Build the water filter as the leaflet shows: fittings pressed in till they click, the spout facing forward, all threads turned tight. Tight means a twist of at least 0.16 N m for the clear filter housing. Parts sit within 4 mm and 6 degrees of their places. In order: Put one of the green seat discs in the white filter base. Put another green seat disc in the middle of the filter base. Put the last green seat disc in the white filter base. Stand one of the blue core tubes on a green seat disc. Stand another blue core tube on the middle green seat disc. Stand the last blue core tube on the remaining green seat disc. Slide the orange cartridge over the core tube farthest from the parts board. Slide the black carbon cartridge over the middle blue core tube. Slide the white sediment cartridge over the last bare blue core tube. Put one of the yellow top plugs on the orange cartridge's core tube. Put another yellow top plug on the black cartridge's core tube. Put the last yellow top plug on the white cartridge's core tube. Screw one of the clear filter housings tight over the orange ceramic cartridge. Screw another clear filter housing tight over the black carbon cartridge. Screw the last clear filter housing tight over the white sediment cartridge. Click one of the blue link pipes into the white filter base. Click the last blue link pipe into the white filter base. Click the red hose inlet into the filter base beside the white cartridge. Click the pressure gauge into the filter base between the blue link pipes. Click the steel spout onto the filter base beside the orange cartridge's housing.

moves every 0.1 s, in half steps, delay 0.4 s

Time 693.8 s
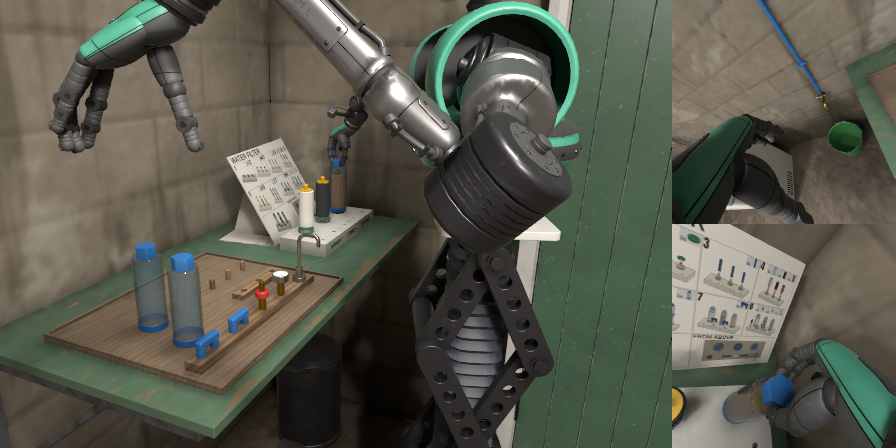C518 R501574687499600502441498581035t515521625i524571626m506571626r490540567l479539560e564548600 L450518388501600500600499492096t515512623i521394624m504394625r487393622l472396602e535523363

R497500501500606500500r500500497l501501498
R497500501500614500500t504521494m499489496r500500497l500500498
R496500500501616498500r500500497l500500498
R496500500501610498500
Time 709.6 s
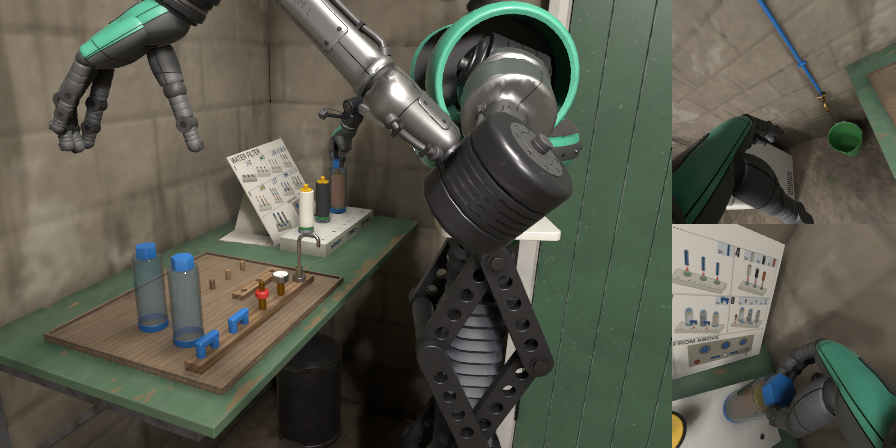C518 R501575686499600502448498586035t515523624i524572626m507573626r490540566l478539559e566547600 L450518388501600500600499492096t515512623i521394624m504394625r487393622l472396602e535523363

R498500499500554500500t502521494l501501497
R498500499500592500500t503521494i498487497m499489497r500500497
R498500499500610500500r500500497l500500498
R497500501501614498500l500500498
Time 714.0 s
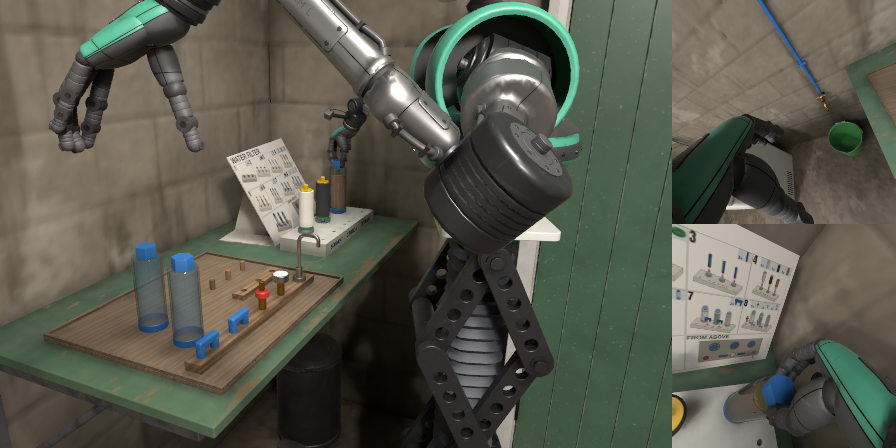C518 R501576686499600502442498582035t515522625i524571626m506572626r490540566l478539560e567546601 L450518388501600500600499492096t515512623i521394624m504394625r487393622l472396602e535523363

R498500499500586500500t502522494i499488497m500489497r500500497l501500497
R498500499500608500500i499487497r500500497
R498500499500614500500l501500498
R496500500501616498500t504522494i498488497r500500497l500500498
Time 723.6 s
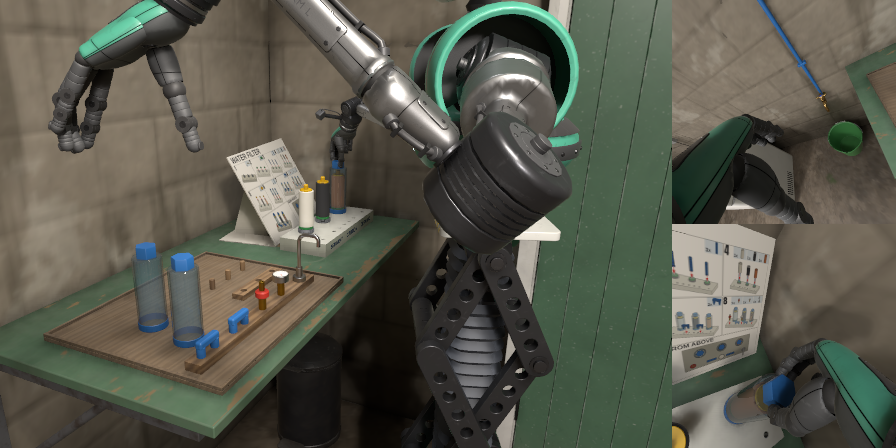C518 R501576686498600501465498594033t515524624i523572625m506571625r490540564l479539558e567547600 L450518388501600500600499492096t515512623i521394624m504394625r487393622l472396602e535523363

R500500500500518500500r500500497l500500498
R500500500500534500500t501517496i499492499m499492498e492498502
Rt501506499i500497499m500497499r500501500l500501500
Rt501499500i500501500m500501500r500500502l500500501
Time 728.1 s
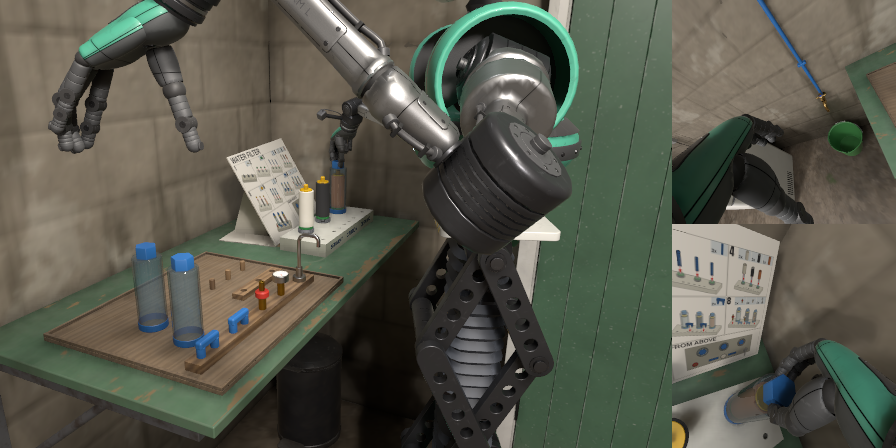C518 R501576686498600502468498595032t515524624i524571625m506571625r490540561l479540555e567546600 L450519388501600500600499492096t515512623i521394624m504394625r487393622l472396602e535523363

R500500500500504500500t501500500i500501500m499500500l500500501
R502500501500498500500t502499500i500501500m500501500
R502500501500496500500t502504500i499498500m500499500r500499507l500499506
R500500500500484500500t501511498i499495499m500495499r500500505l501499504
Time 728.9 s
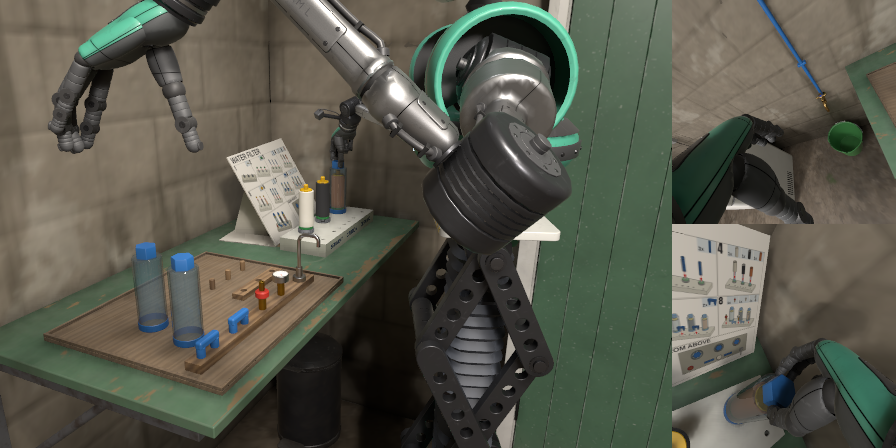C518 R501576686498600502474498596035t515523625i524572625m506572625r490540563l478539557e566546600 L450519388501600500600499492096t515512623i521394624m504394625r487393622l472396602e535523363

R500500500500502500500r500500497l500500498
R500498500500518500500l500500498
R500498500500532500500t500513497i499494499m500495499
R500498500500524500500t501504500i500498500m500498500r500500501l500500501
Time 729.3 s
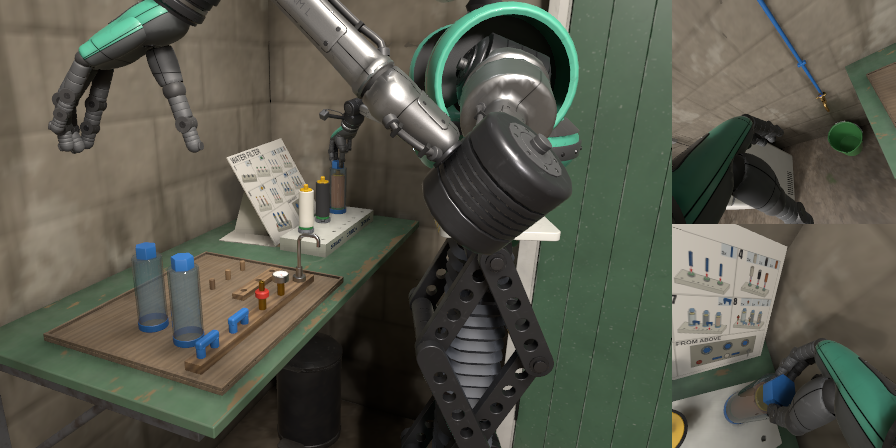C518 R501576686498600501461498592032t515524624i524572625m507571625r490540561l479540556e567546601 L450519388501600500600499492096t515512623i521394624m504394625r487393622l472396602e535523363

Rt501499500i500501500m499500500
Rt501499500i500501500m500501500
R502500501500496500500t501504499i499498499m500498499r499500506l500499505
R500500500500482500500t502512498i499494499m500495499r499500504l500499503
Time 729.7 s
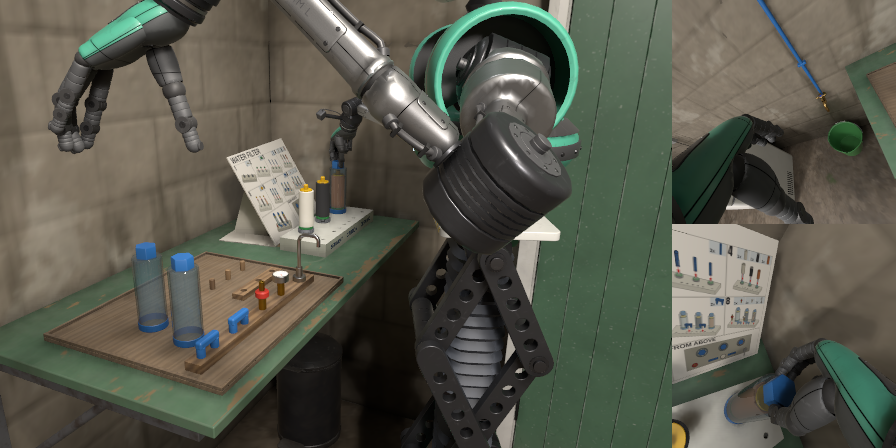C518 R501576686498600502475498597033t514524624i524572625m507572625r491540559l479540554e566547600 L450519388501600500600499492096t515512623i521394624m504394625r487393622l472396602e535523363

R500500500500470500500t502518496i499492499m499492498r500501500l501500500
R500500500500478500500t502520495i499490499m499491498r500500497
R500500500500490500500t501520495i499490498r500500497
Rr500500497l500500498
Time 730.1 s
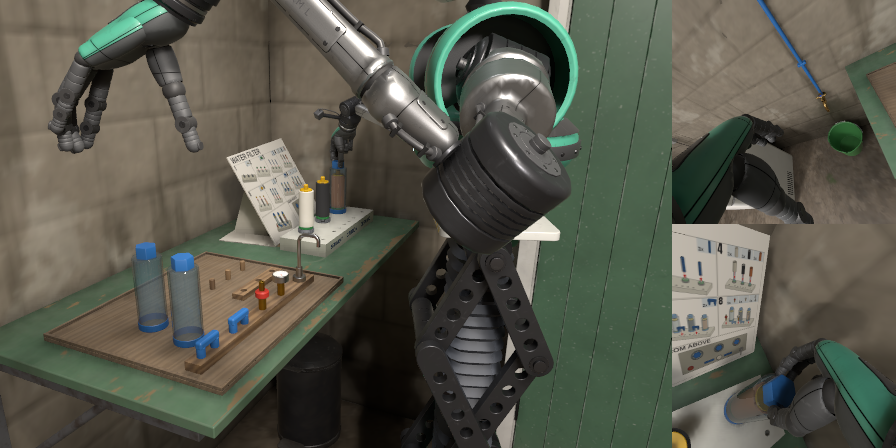C518 R501576686498600502473498596035t514523624i524572625m507572625r490540563l479539557e566547600 L450519388501600500600499492096t515512623i521394624m504394625r487393622l472396602e535523363

R500500500500502500500t500519495l500500498
R500500500500520500500r500501497l500500498
R500500500500534500500t499513497i499494499m500495499r500500498e492498502
R500500500500524500500t501504500i500498500m500498500r500500501l500500501
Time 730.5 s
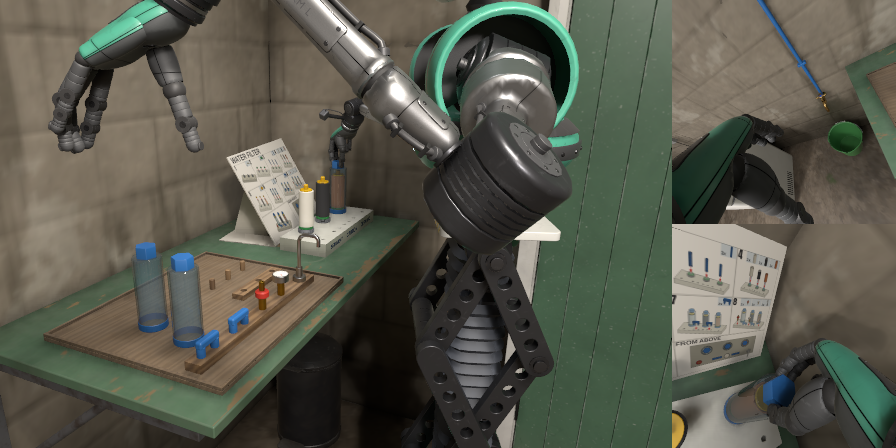C518 R501576686498600502461498592032t515524624i524572626m506571625r490540561l479540556e567546600 L450519388501600500600499492096t515512623i521394624m504394625r487393622l472396602e535523363

Rt502499500i500501500m500500499
Rt502499500i500501500m500501500
R502500501500496500500t501505499i500498499m500498499r500500506l500499505
R502500501500482500500t501511498i499494499m500495499r500500504l501499504
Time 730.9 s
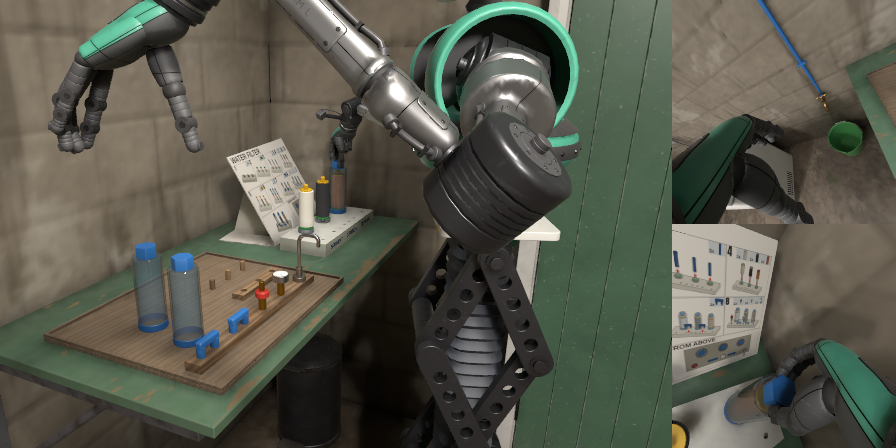C518 R501576686498600502475498597032t513524624i524571625m506571626r490541558l479540553e566546601 L450519388501600500600499492096t515512623i521394624m504394625r487393622l472396602e535523363

R500500500500470500500t501517496i499492499m500492498r500501501l501500500
R500498500500476500500t501520495i499491498m500491497r500500497
Ri499490498m500492498
Rt500519495r500500497l500500498
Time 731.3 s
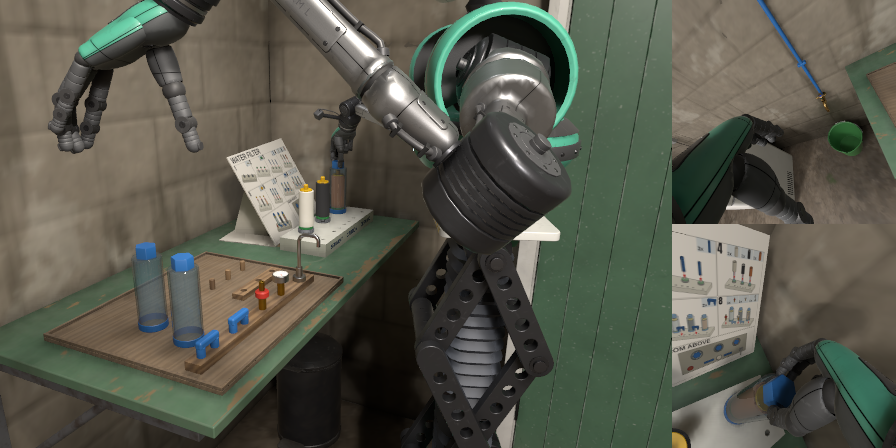C518 R501576686498600502474498596034t515523625i524572625m506572625r490540563l478539557e567546601 L450519388501600500600499492096t515512623i521394624m504394625r487393622l472396602e535523363

R500498500500504500500r500500497l500500498
R500500500500518500500l500501498
R500500500500532500500t500514497i499493499m500494498l500500499
R500498500500524500500t501505499i500498499m500498499r500500501l500500501
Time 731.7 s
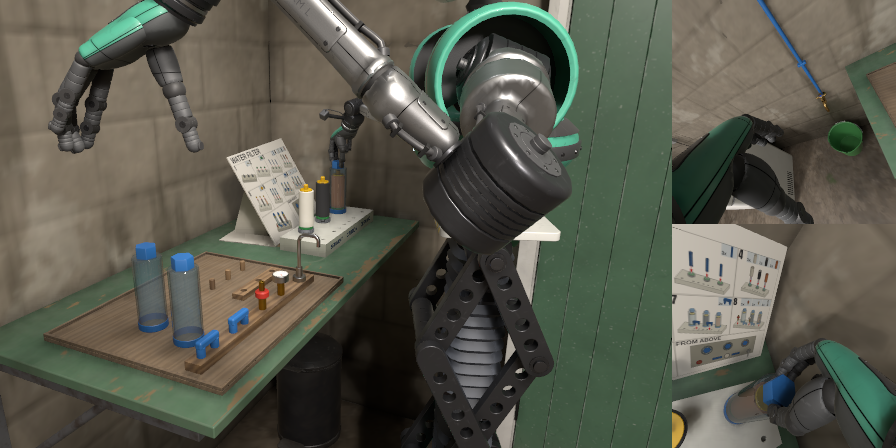C518 R501576686498600501461498592032t515524624i524571625m506571625r491540561l479539556e568546601 L450519388501600500600499492096t515512623i521394624m504394625r487393622l472396602e535523363

R500500500500508500500t501499500i500501500m499500500
Rt502499500i500502500m500501500
R502500501500496500500t502504500i500499500m500499500r499500506l500499505
R502498501500482500500t502512498i499495499m500496499r499500504l500500503
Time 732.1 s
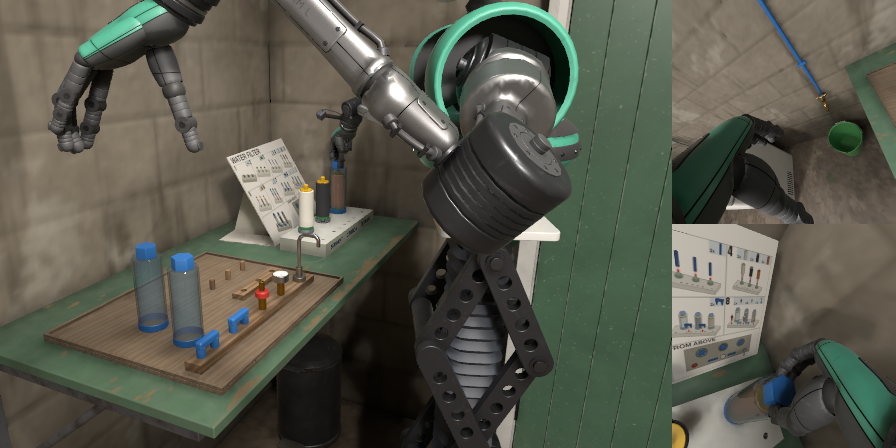C518 R501576686498600502475498597032t513524624i524571625m507571625r491540559l479540554e566546601 L450519388501600500600499492096t515512623i521394624m504394625r487393622l472396602e535523363

R500498500500470500500t501518496i499492499m500492498r500501500l500501500
R500500500500478500500t501520494i499491498m500491497r500500497l501501497
R500500500500490500500t500520495i499490498r500500497
Rr500500497l501501498
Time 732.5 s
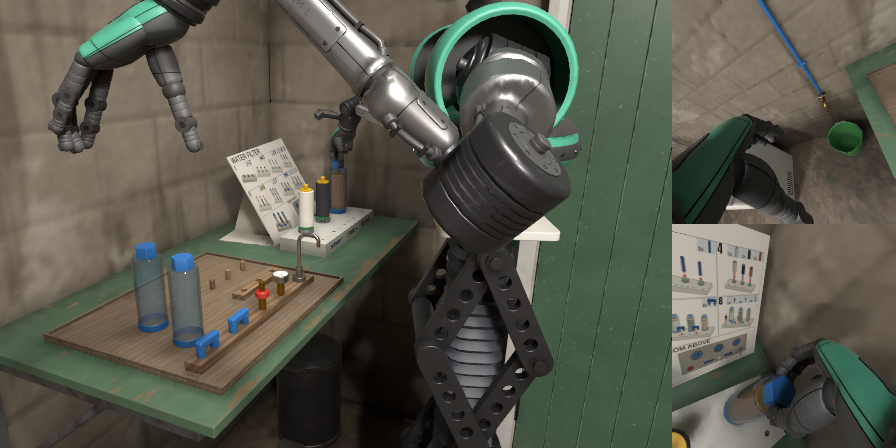C518 R501576686498600502473498596035t515523625i524572625m506572625r490540563l478539557e567546601 L450519388501600500600499492096t515512623i521394624m504394625r487393622l472396602e535523363

R500498500500502500500t500520494m499491497l500501498
R500498500500520500500t500521494i499490498r500501497l500500498
R500500500500534500500t500516496i499492499m500493498l500500499
R500498500500524500500t501505499i500498499m500497499r500500501l500500501
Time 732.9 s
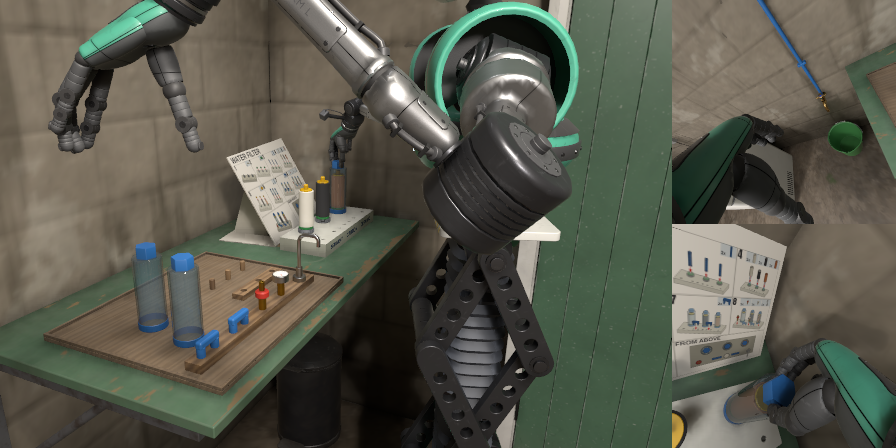C518 R501576686498600502461498592032t515524624i524572625m507571625r490540561l479540555e568546601 L450519388501600500600499492096t515512623i521394624m504394625r487393622l472396602e535523363

Rt501499500i500501500m501500500
Rt502499500i500502500m500501500
R500500500500496500500t502505499i500499500m499498499r500499506l501498505
R500500500500482500500t502513497i499495499m499494498r500500504l501499504
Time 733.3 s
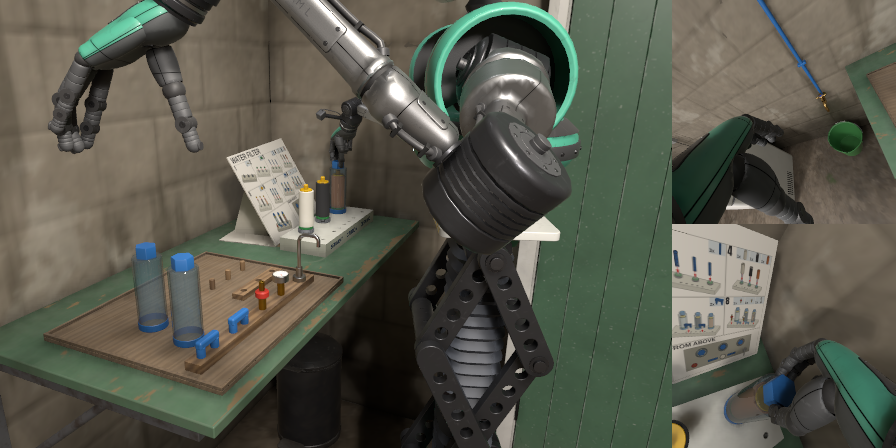C518 R501576686498600502475498597032t513524624i524571625m507571625r490541558l478541553e566546600 L450519388501600500600499492096t515512623i521394624m504394625r487393622l472396602e535523363

R500500500500470500500t502521495i499491498m499491497r500500501l501500500
R500498500500478500500t502524494i499489498m500490497r500500497
Rt501522494r500500497
R500498500500498500500t500522494r500500497l500500498
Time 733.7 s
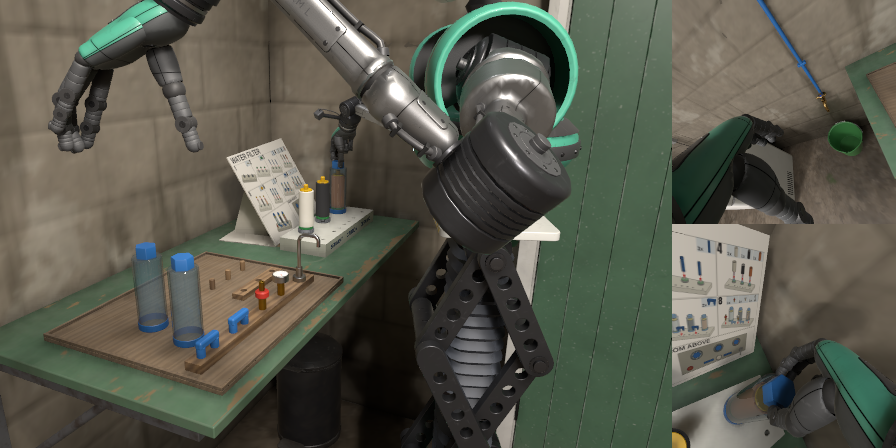C518 R501576686498600502474498596035t514523624i524573625m506572625r490540563l479539557e567546601 L450519388501600500600499492096t515512623i521394624m504394625r487393622l472396602e535523363

Rr500500497l500500498
Rl500500498
R500498500500504500500r500501497l500501498
R500500500500520500500
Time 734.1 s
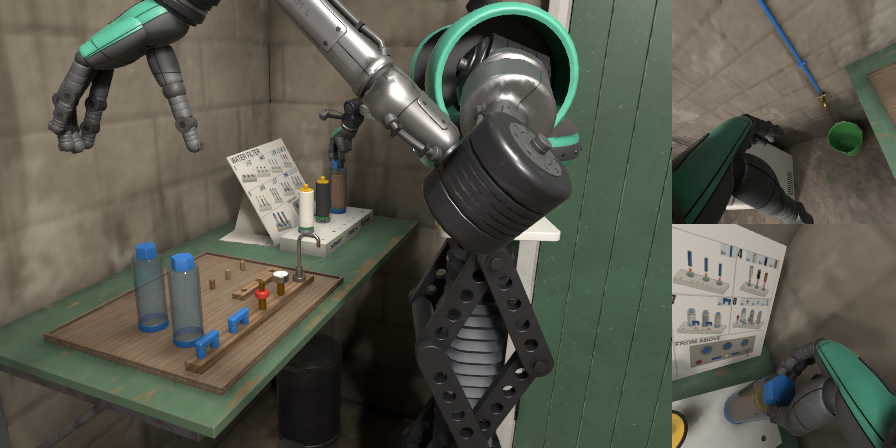C518 R501576686498600501462498592032t515525624i524572625m506571625r490540561l479540555e568546601 L450519388501600500600499492096t515512623i521394624m504394625r487393622l472396602e535523363

R499500502500534500500t500517496i499492498m500493498
R499498502500526500500t501506499i500498499m500497499r500499501l500499500
R500498500500508500500t502500500i500501500m499500500l500499501
Rt502499500i500502500m500501500
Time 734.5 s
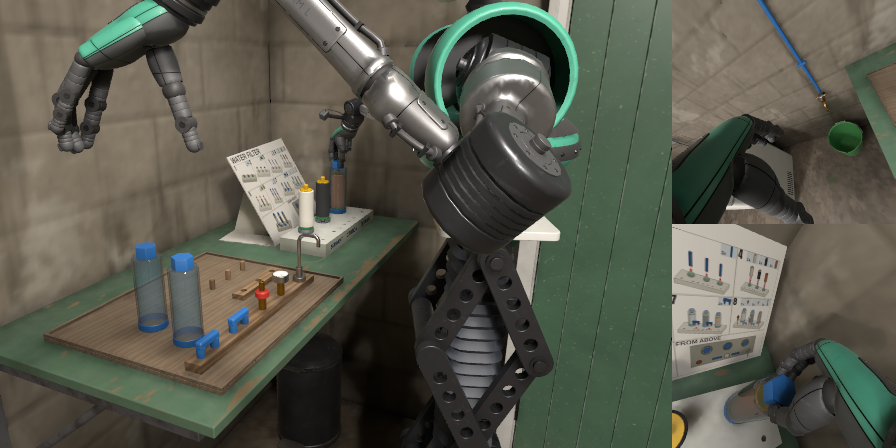C518 R501576686498600502464498593032t514525624i524572625m507571625r490541558l479541553e567546601 L450519388501600500600499492096t515512623i521394624m504394625r487393622l472396602e535523363

R502500501500496500500t502505499i499499500m499499500r499500508l501499507
R502500501500488500500t502514497i499495499m500494498r499500506l501499505
R500500500500482500500t502522494i499491498m499491497r500501502l500500501
R500500500500486500500t502524493i499490498m500490497r500500497l501500497
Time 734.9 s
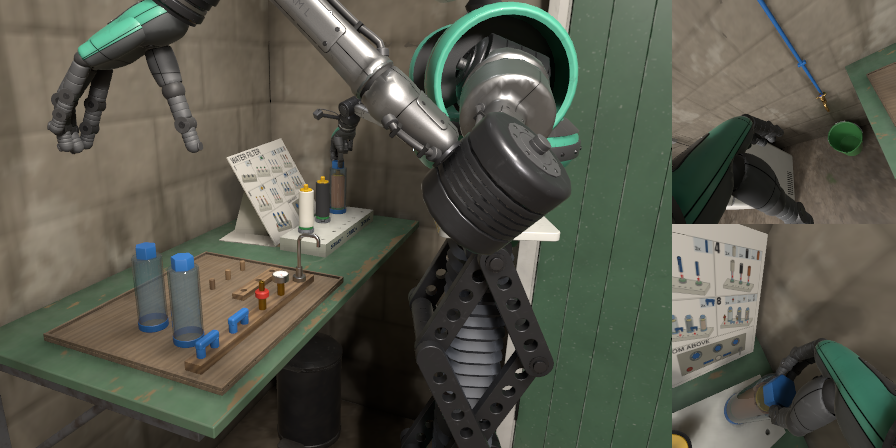C518 R501576686498600502477498597035t513523624i524572625m507573625r491540558l478540553e566547600 L449519388501600500600499492096t515512623i521394624m504394625r487393622l472396602e535523363

Ri499490498r500500497
Rt501522494r500500497l501501498
R499498502500502500500r500501497l500501498
R500498500500512500500t500522494l500500498
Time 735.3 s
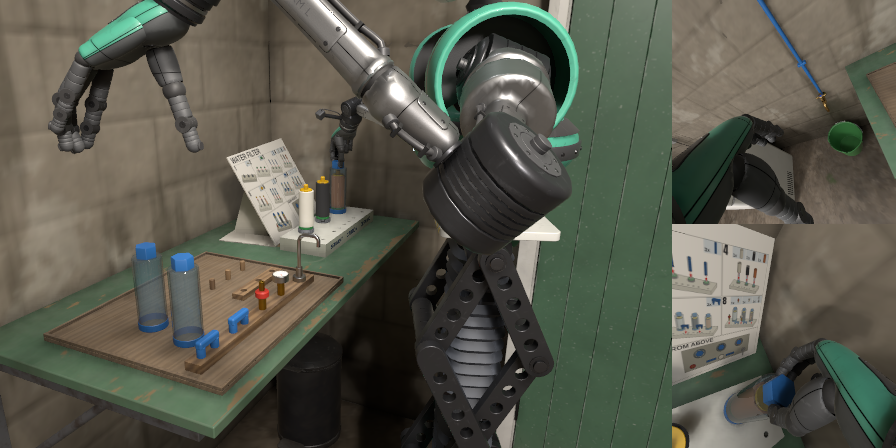C518 R501576686498600502469498595032t515524624i523572625m506572625r490541563l479539557e567546600 L450519388501600500600499492096t515512623i521394624m504394625r487393622l472396602e535523363

R500498500500518500500t500517496i499493499m500493498l500500499
Rt501506499i500498500m500497499r500500501e498496503
Rt502499500i500501500m499500500l500500501
Rt502499500i500502500m500501500
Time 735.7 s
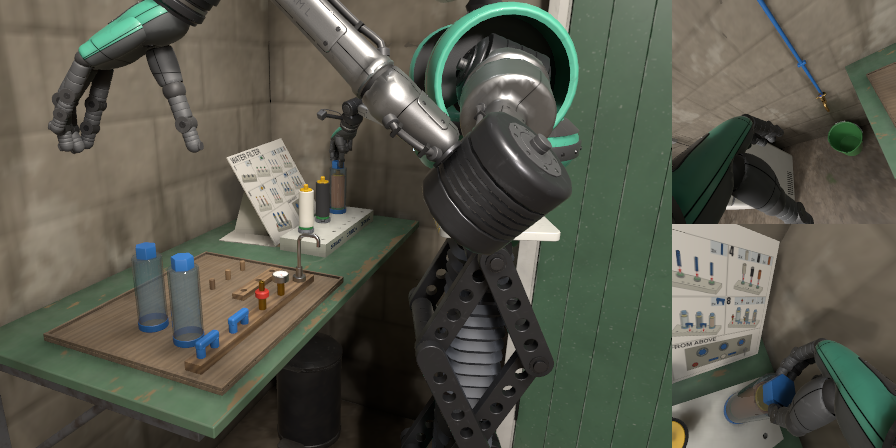C518 R501576686498600501469498595032t514524624i523571625m507571625r490541559l479540554e566546600 L450519388501600500600499492096t515512623i521394624m504394625r487393622l472396602e535523363

R500500500500496500500t502505499i500499500m499499500r500499507l500499506
R500500500500482500500t502514497i500494499m500494498r500500504l500499504
R500500500500472500500t502521495i499490498m499490497r500501500l500500501
R500500500500478500500t502523494i499489498m500490497r500500497l501501497
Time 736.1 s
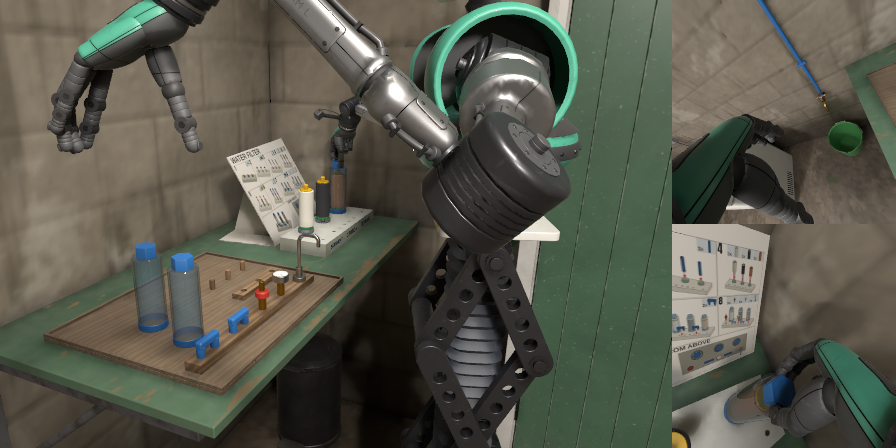C518 R501576686498600502476498597035t514523624i524572625m507573625r490541559l479540554e566546601 L450519388501600500600499492096t515512623i521394624m504394625r487393622l472396602e535523363

R500500500500490500500t501522494r500500497
Rr500500497l501501498
R500500500500502500500l500501498
R499500502500518500500t500522494r500501497l500500498
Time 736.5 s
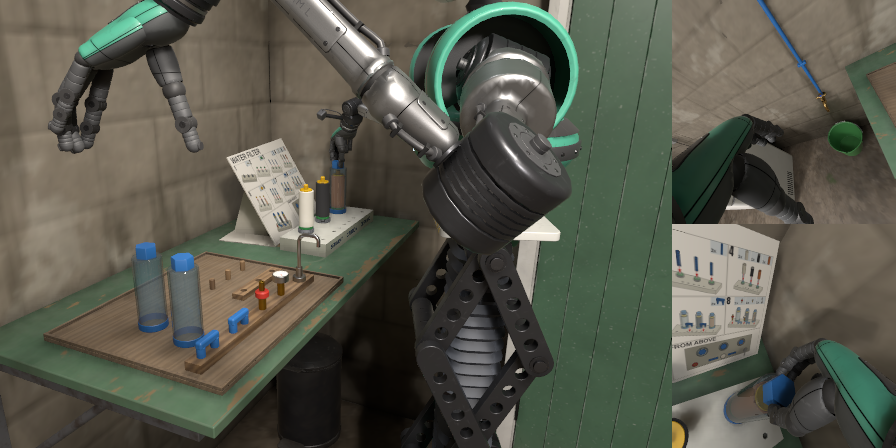C518 R501576686498600501463498593032t515524624i524572625m506571625r490541562l478539557e568546601 L450519388501600500600499492096t515512623i521394624m504394625r487393622l472396602e535523363

R499500502500532500500t500517496i499492498m500493498r500500498l500500499
R500500500500524500500t501506499i500498500m500497500r500500501
Rt502500500i500501500m499500500l500500501
Rt502499500i500502500m500501500
